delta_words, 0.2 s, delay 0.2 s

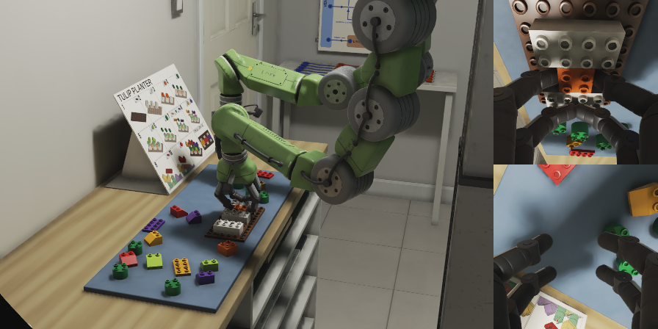R -36 643 1822, 0 100 0, 38 0 -93, 42, tips 18 -29 147, 18 29 147, -18 29 146, -18 -29 146. L -3 681 1587, 10 93 34, -96 1 27, 25, tips 18 20 146, 18 -21 147, -18 -5 141, -18 6 142. Base. Camera 724, 0 34 94, 100 -1 0

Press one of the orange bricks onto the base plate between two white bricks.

R left 1 near 1 close 1t500501500i500500500m500501500r500500500 L up 2 near 1 tipaway 0 open 5t500504500i500497500m500497501r500503500 B500500500
